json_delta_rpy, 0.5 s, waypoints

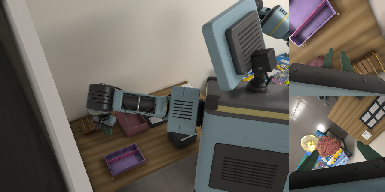R 485 10 457, 0 0 -100, 0 100 0, 110. L 107 650 99, 0 0 -100, 19 98 0, 22. Base. Camera -695 190 1075, 74 22 -63, 25 -97 -5

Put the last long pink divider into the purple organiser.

{"right": {"position": {"x": -0.1, "y": 0.0, "z": 0.2}}, "left": {"position": {"x": 93.2, "y": 54.1, "z": -0.1}, "rotation": {"roll": 0.1, "pitch": 0.0, "yaw": 32.9}}, "base": {"forward": 0.0, "left": -0.1, "turn_left": 0.0}}
